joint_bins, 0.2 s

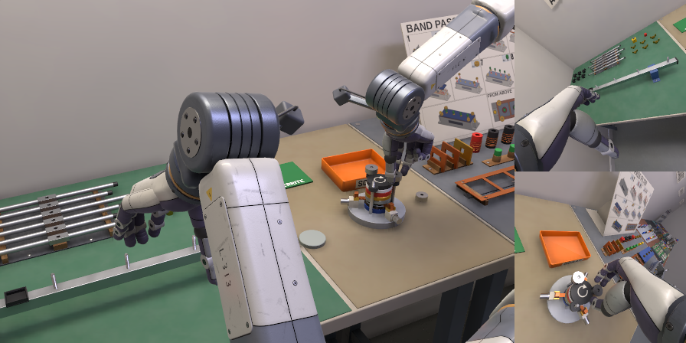R joints 115 15 -117 104 -83 100 -21, 485 -106 96, 0 1 -100, 20 -98 -1, 29, tips 15 25 124, 24 69 125, 6 69 125, -10 41 64, -21 39 59. L joints 22 78 18 116 80 -97 21, 438 446 242, 0 0 -100, -100 0 0, 96, tips 15 12 123, 21 -106 124, 4 -106 125, -13 -107 122, -28 -104 102. Torso joints 633. Base. Camera -7 771 665, 61 -62 -50, -72 -70 -1

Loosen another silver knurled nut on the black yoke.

124 122 124 97 169 137 179 76 128 128 128 128 128 128 128 128 128 128 128 129 128 128 128 129 130 126 128 129 129 129 255 128 128 128 128 128 128 128 128 128 128 128 128 128 128 128 128 128 128 128
